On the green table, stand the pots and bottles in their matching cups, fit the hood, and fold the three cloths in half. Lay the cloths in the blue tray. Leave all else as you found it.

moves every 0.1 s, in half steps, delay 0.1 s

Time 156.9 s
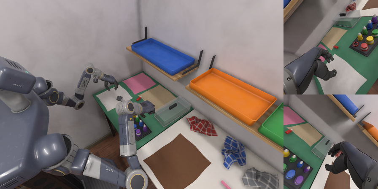C543 R497672385512599511574484565033t515523625i523571625m506571625r490540566l479539560e481664295 L430684463500600500403500476033t515478624i524430625m506430625r490460566l479461560e362693439

R494544450489512512500e495482457
R494536459492510512500e495486466
R496526469494508508500e495492475
R496514480496506504500e497494487
R496506491e500494496
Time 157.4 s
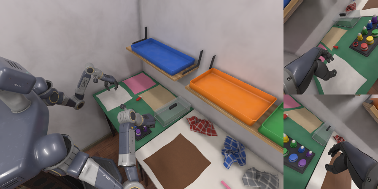C543 R496684372501600501582499557033t515523625i523571625m506571625r490540566l479539560e479661283 L430684463500600500403500476033t515478624i524430625m506430625r490460566l479461560e362693439

hold
hold
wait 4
R497498501
hold
hold
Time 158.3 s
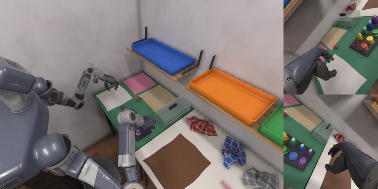C543 R495684371500600500583500556033t515523625i523571625m506571625r490540566l479539560e479660282 L430684463500600500403500476033t515478624i524430625m506430625r490460566l479461560e362693439

hold
B504501500
B514504500
B526509500
B537513500
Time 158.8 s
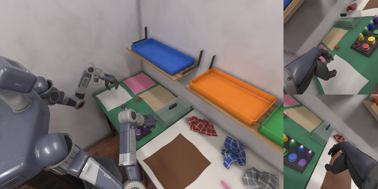C543 R497684373500600501583499556033t515523625i523571625m506571625r490540566l479539560e481660284 L432684466500600500403500476033t515478624i524430625m506430625r490460566l479461560e364693441

B545515500
B549516500
B548516501
B543514501
B535512500
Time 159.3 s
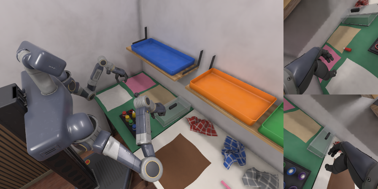C543 R514685396500600500583500556033t515523625i523571625m506571625r490540566l479539560e497660304 L449685488499600500403499476033t515478624i524430625m506430625r490460566l479461560e379693461

B524508500
B512504500
hold
hold
hold
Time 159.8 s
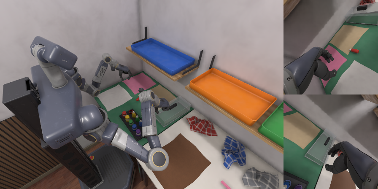C543 R519684403500600500583500556033t515523625i523571625m506571625r490540566l479539560e504660314 L454684495500600500403500476033t515478624i524430625m506430625r490460566l479461560e386693471

hold
hold
hold
hold
R497498496
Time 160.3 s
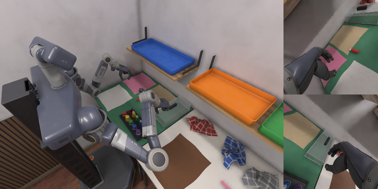C543 R520685403500600500583500556033t515523625i523571625m506571625r490540566l479539560e504660314 L455685495500600500403500476033t515478624i524430625m506430625r490460566l479461560e386693471

hold
Lt500502500i500497500m500497500
L501500498500502500500t500506500i500493500m500493500
L502502496500504500500
L503506495498506499500
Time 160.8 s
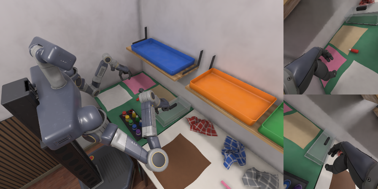C543 R520684403500600500583500556033t515523625i523571625m506571625r490540566l479539560e504660314 L455685495500600500403500477042t515481624i524425625m506425625r490460566l479461560e386693471

L504508491498508499500
L505512489497512501500
L509516487496516500500
L512518486496520500500
L513520482496522500500
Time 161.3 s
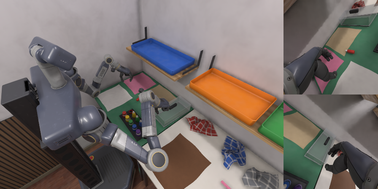C543 R520684403500600500583500556033t515523625i523571625m506571625r490540566l479539560e504660314 L457688492500600497401499488046t515484624i524423625m506423625r490460566l479461560e387694470

L513522482496522500500
L513522482496524500500
L514522480494524499500
L514522480494522499500
L513522482496522500500
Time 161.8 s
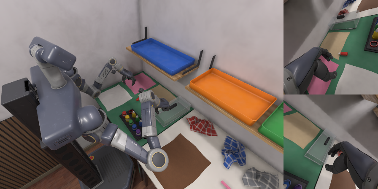C543 R520684403500600500583500556033t515523625i523571625m506571625r490540566l479539560e504660314 L461694487498600492401499510046t515484624i524423625m506423625r490460566l479461560e388694469

L515520483496522500500
L515520483493522501500
L517520484490522502500
L517520484489520504500
L519520485489520504500
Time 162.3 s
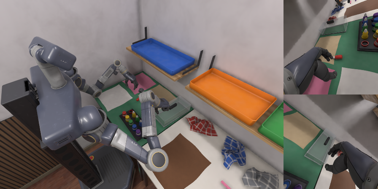C543 R520684403500600500583500556033t515523625i523571625m506571625r490540566l479539560e504660314 L466701482494599486405499531046t515484624i524423625m506423625r490460566l479461560e390693469

L519518485488520505500
L521516486487518507500
L521516486485516508500
L521516486484516510500
L521514488484514510500
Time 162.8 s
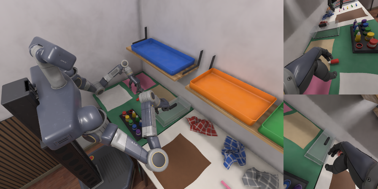C543 R520684403500600500583500556033t515523625i523571625m506571625r490540566l479539560e504660314 L472706478484595475412498548046t515484624i524423625m506423625r490460566l479461560e397689473

L521514488485514508500
L519514489486514506500
L516512490487512507500
L516510490489510508500
L513510491490510506500
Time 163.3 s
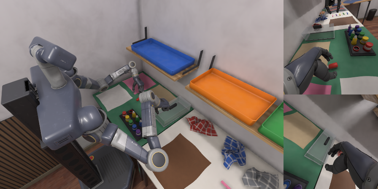C543 R520684403500600500583500556033t515523625i523571625m506571625r490540566l479539560e504660314 L477710475472589465419498559046t515484624i524423625m506423625r490460566l479461560e406683475

L511508492491510504500
L510506494492508503500
L507504495494506504500
L504504496494504504500
L504502496496504503500
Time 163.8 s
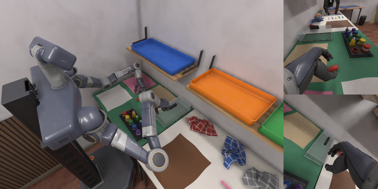C543 R520684403500600500583500556033t515523625i523571625m506571625r490540566l479539560e504660314 L480712473465585460424500565046t515484624i524423625m506423625r490460566l479461560e413678476

L504502497
L501500498500502500500
hold
hold
L498502499
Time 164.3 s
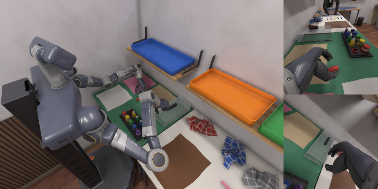C543 R520684403500600500583500556033t515523625i523571625m506571625r490540566l479539560e504660314 L481712473463584460426500567046t515484624i524423625m506423625r490460566l479461560e416676476

L498506499
L496510498
L496514498
L498516499
L498518499
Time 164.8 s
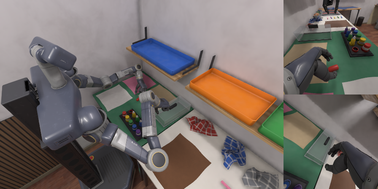C543 R520684403500600500583500556033t515523625i523571625m506571625r490540566l479539560e504660314 L481715473463584460426500567046t515484624i524423625m506423625r490460566l479461560e416677476

L498518499
L496518498
L496516498
L498516499
L498514499
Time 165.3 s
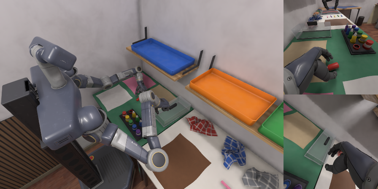C543 R520684403500600500583500556033t515523625i523571625m506571625r490540566l479539560e504660314 L481720473463584460426500567046t515484624i524423625m506423625r490460566l479461560e416677475

L498510499
L498506499
L496504498
hold
hold
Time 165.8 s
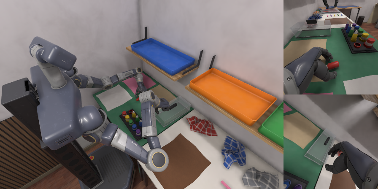C543 R520684403500600500583500556033t515523625i523571625m506571625r490540566l479539560e504660314 L481723473463584460426500567046t515484624i524423625m506423625r490460566l479461560e416677474

hold
Lt500495500i500505500m500504500
hold
Li500505500m500504500
Lt500497500i500505500m500504500
Lt500497500i500505500m500504500
Lt500497500i500505500m500504500
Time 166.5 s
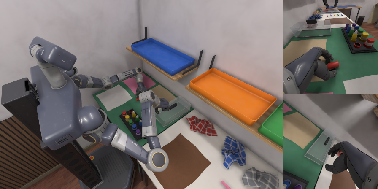C543 R520684403500600500583500556033t515523625i523571625m506571625r490540566l479539560e504660314 L481723473464584460426500567035t515479624i524429625m506428625r490460566l479461560e416678474

Lt500497500i500505500m500504500
Lt500497500i500505500m500504500
Lt500497500i500505500m500504500
Lt500496500i500505500m500504500
Li500505500m500504500
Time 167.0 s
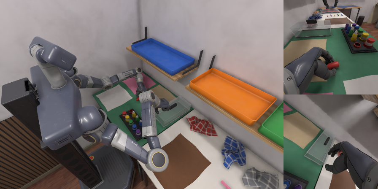C543 R520684403500600500583500556033t515523625i523571625m506571625r490540566l479539560e504660314 L481723473464584460426500567024t515474624i524437625m506434625r490460566l479461560e416678474

Lt500501500i500501499m501504500
Li500500499m501504500
Lt500497500i500503500m500500499
Lt501491498i499505499m499501499r500500499l500499499
Lt501487497i499507498m499502498r500500497l500500497
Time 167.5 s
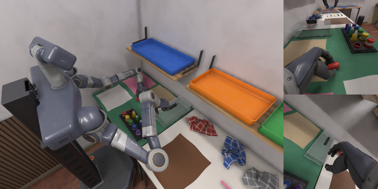C543 R520684403500600500583500556033t515523625i523571625m506571625r490540566l479539560e504660314 L481723473464584460426500567021t515475624i524440625m507438625r490460566l479461560e416678474

Lt501487497m500504499l501500497
Li499507498r500500497l501500497
Lr500500497l501499497
Lm500505498r500500497
Lr500500497l500500498
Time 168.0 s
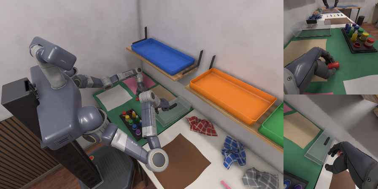C543 R520684403500600500583500556033t515523625i523571625m506571625r490540566l479539560e504660314 L481723473464584460426500567018t515472624i524440626m506438625r490460562l479461556e416678474

L498498499r500499497l500500498
L498494499
L498488499
L498482499r499499498l500499499
L497476501
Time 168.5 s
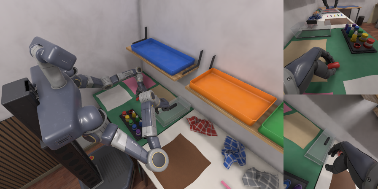C543 R520684403500600500583500556033t515523625i523571625m506571625r490540566l479539560e504660314 L481722473463584460426500567018t515472624i524441626m507438625r491459558l479460553e416677475

L497470501501498498500
L495468502504496497500r500498499l500499499
L488470505509492496500e473512509
L485478508515490492500e462518508
L483486512518488491500
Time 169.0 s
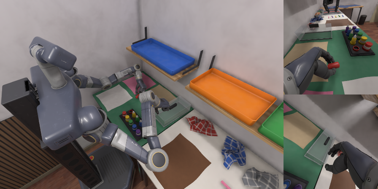C543 R520685403500600500583500556033t515523625i523571625m506571625r490540566l479539560e504660314 L480714474467586462423499564018t515472624i524441626m507438625r490457556l478458551e412679476

L483490512521486490500
L483490512521484490500
L483490512521484490500
L483490512521486490500
L481490511521486490500
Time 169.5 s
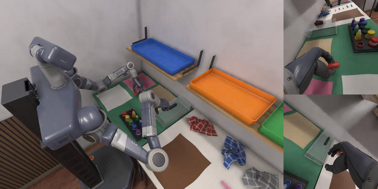C543 R520684403500600500583500556033t515523625i523571625m506571625r490540566l479539560e504660314 L476712478479595476415495553018t515472624i524441626m507438625r490457556l478458551e401686474

L481490511521486490500
L483492512521486490500
L483494512521486488500
L483494512521486488500
L484492510521486490500
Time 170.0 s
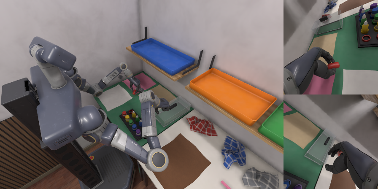C543 R520684403500600500583500556033t515523625i523571625m506571625r490540566l479539560e504660314 L472710482492599493408495539018t515472624i524441626m507438625r490457556l478458551e392693470

L484492510520486492500
L484494510522484491500
L486496511522484491500
L486496511521484493500t502489497
L486496511522484496500
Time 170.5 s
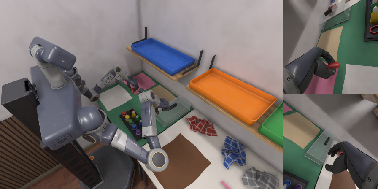C543 R520684403500600500583500556033t515523625i523571625m506571625r490540566l479539560e504660314 L468708486500599513403497524018t515472624i524441626m507438625r490457556l478458551e386698462

L487500509523484498500
L488502510523484498500
L489502508523484498500
L489502508522484500500
L491504509524484501500
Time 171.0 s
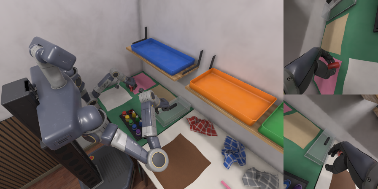C543 R520684403500600500583500556033t515523625i523571625m506571625r490540566l479539560e504660314 L465708490499594535400496508018t516472624i524440626m507438625r490457556l478458551e382703453

L492506507524484501500
L492506507524482501500
L491504509524482501500
L491506509524484501500
L491508509523484503500
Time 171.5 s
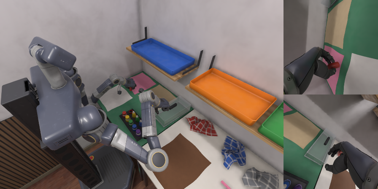C543 R520684403500600500583500556033t515523625i523571625m506571625r490540566l479539560e504660314 L463709493491584554401496490018t516472624i524440626m507438625r490457556l478458551e381705444

L491506509521482502500
L493506510522484500500
L493506510522484500500
L492506507521486502500
L492504507520486501500
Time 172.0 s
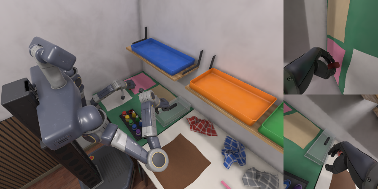C543 R520684403500600500583500556033t515523625i523571625m506571625r490540566l479539560e504660314 L461711496480571568403498474018t516472624i524440626m507438625r490457556l478458551e379707437

L492504507518488500500
L494504508516490499500
L495506506513490500500
L496510504513490500500
L496514504511492501500
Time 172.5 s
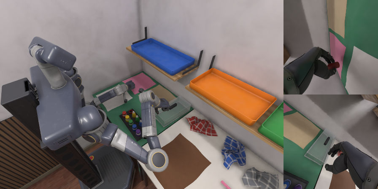C543 R520684403500600500583500556033t515523625i523571625m506571625r490540566l479539560e504660314 L459712498472559576407503463018t516472624i524440626m507438625r490457556l478458551e378707433

L496516503506496501500
L497514501503498499500
L496514500
L496512500
L497508501
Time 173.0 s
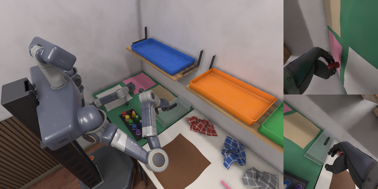C543 R520684403500600500583500556033t515523625i523571625m506571625r490540566l479539560e504660314 L459716499469554578409505460018t516472624i524440626m507438625r490457556l478458551e377707431

hold
hold
hold
L498500499
L498502499
L498506499
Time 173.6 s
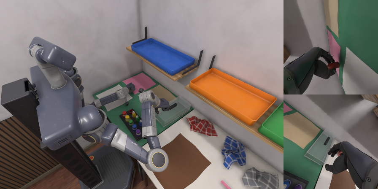C543 R520684403500600500583500556033t515523625i523571625m506571625r490540566l479539560e504660314 L458717499469555578409505460018t516472624i524440626m507438625r490457556l478458551e377707431

L497506501498500499500
L497506501
L497506501498500499500
L498506499499500497500
L498504499499500497500
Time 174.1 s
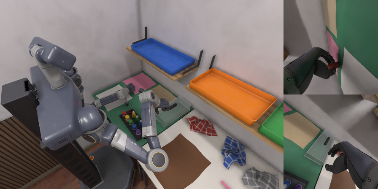C543 R520684403500600500583500556033t515523625i523571625m506571625r490540566l479539560e504660314 L458719500469556577409505460018t516472624i524440626m507438625r490457556l478458551e377707430

L498504499498500499500
hold
hold
Lt501492498i499506498m499503499
Lt500497500i500502500m500501500
Lt500501500i500499500m500499500
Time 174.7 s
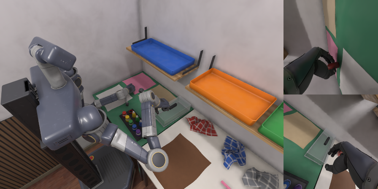C543 R520684403500600500583500556033t515523625i523571625m506571625r490540566l479539560e504660314 L459720499470556577409506460018t516473624i524440626m506438625r490457556l478458551e377707429

Lt500502500i500498500m500498500
Lt500503500i500496500m500497500
Lt500504500i500496500m500496500
Lt500511500i500485500m500488500r500502504l501502502
Lt500509500i499485500m500488500r500501504l501502505
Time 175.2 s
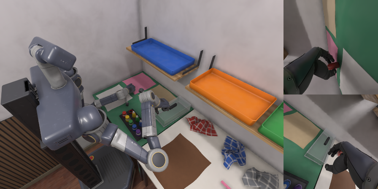C543 R520684403500600500583500556033t515523625i523571625m506571625r490540566l479539560e504660314 L459720499470557577409506460026t515476624i525436626m506434625r490457556l478458551e377707429

Lm500491500r500502507l501502505
Lt500501500l500501502
Lr500501505l500500502
Lr500500502l500500502
Lr500500502
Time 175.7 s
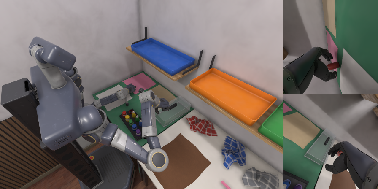C543 R520684403500600500583500556033t515523625i523571625m506571625r490540566l479539560e504660314 L459720499470557577409506460048t515484624i524421626m506422625r490460565l479461557e377707429

Ll500500502
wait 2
L498498499
L499494497
L501490494
L502488492
L501486489
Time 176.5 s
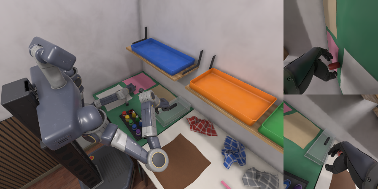C543 R520684403500600500583500556033t515523625i523571625m506571625r490540566l479539560e504660314 L459719499470556577409506460048t515484624i524421626m506422625r490460566l478461559e377707430

L504482488
L504476488498500499500
L503472490496500498500
L502470492492502498500
L499468497487502498500
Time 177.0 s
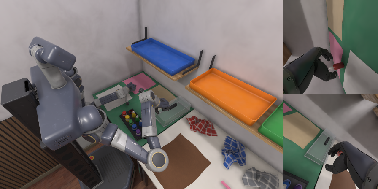C543 R520684403500600500583500556033t515523625i523571625m506571625r490540566l479539560e504660314 L460714496470558576409506460048t515484624i524421626m506422625r490460566l478461559e378707433

L496466503486502497500e513494540
L497466505484502496500
L496468504484502496500
L496468503484502496500
L496468503482502495500
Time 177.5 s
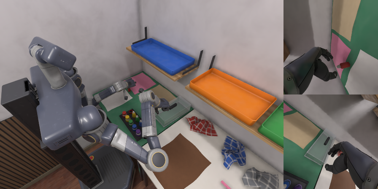C543 R520684403500600500583500556033t515523625i523571625m506571625r490540566l479539560e504660314 L460705496473568568408503461048t515484624i524421626m506422625r490460566l478461559e382706443

L497472505479504496500
L495480506478504495500
L495484506479504494500
L495488506479504492500
L494494508478504491500
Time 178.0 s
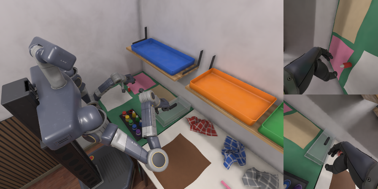C543 R520684403500600500583500556033t515523625i523571625m506571625r490540566l479539560e504660314 L460699497479581554407499464048t515484624i524421626m506422625r490460566l478461559e386703451

L493498510477504493500
L494498508477504493500
L494496508477504493500
L494498508477504493500
L494498508477504493500
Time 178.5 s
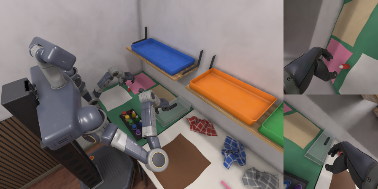C543 R520684403500600500583500556033t515523625i523571625m506571625r490540566l479539560e504660314 L459699498487592536405499469048t515484624i524421626m506422625r490460566l478461559e386701456

L494498508479504492500
L492498507479504492500
L492498507479504494500
L495498506480504495500
L496500507483504494500
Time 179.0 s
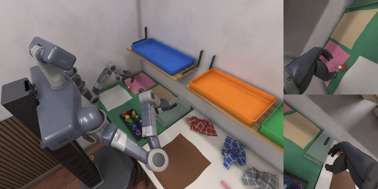C543 R520684403500600500583500556033t515523625i523571625m506571625r490540566l479539560e504660314 L458699500494599516404499473048t515484624i524421626m506422625r490460566l478461559e386700459

L496502504485502495500
L496504504487502495500
L496506503490502497500
L496508503493502496500
L497510501495502497500
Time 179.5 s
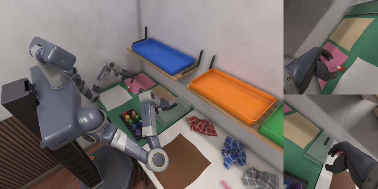C543 R520684403500600500583500556033t515523625i523571625m506571625r490540566l479539560e504660314 L457700501499600502403500475048t515484624i524421626m506422625r490460566l478461559e386699461

L498512499
L498508499
L498504499
L498502499
hold
